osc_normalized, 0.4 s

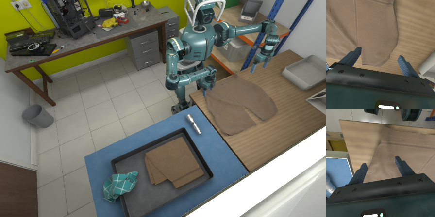R 348 -74 62, 11 4 -99, -32 95 0, 80. L 439 261 226, 13 -1 -99, 2 100 -1, 104. Base. Camera 905 -695 1021, -50 21 -84, 44 90 -4

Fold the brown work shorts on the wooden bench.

[-0.102, 0.450, 0.035, -0.042, 0.065, -0.166, -0.24, 0.479, -0.079, -0.259, -0.046, -0.212, -0.071, -0.52, 0.000, 0.000, 0.000]
